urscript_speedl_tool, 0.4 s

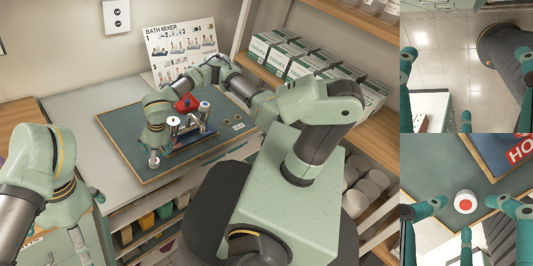R -55 759 636, 0 100 0, 86 0 -51, 62, tips 0 -39 146, 34 20 146, -33 19 146. L -175 548 250, 0 100 0, 42 0 91, 142, tips 0 82 147, 71 -41 147, -71 -41 147. Base. Camera 818, 10 69 71, 99 -14 0

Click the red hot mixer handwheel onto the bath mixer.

speedl(in_tool([0.007, -0.005, 0.048, 0.00, 0.00, 0.00]), a=5) # right
rq_move(160) # right
set_thumb([0.000, 0.010, 0.000]) # right
set_index([-0.012, -0.008, 0.000]) # right
set_middle([0.012, -0.006, 0.000]) # right
speedl(in_tool([0.000, 0.000, 0.000, 0.00, 0.00, 0.00]), a=5) # left
rq_move(0) # left
set_thumb([0.000, 0.000, 0.000]) # left
set_index([0.000, 0.000, 0.000]) # left
set_middle([0.000, 0.000, 0.000]) # left
set_base([0.000, 0.000, 0.000])
